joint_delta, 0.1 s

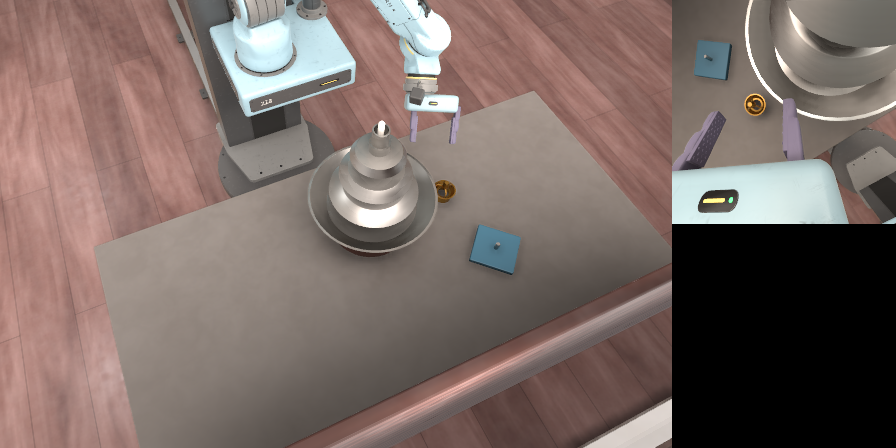R joints -5 34 35 118 -107 64 -68, 549 173 185, 61 -32 -73, -43 -90 3, 72. Torso joints 448. Base. Camera 1092 -260 991, -45 21 -87, 41 91 1

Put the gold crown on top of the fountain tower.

R417571463464461580569500
